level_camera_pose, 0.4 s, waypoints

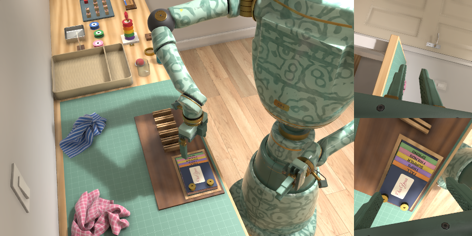R 10 989 877, 1 100 0, 57 -1 82, 110. L 285 1054 704, -70 10 -71, -7 -99 -7, 24. Base. Camera 1125, -4 70 71, 100 5 0
R502747469501600500557499582110 L571764426430510429493401493024 B500500500

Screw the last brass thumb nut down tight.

R502747471501600501557498582110 L571764426430510429493400493024
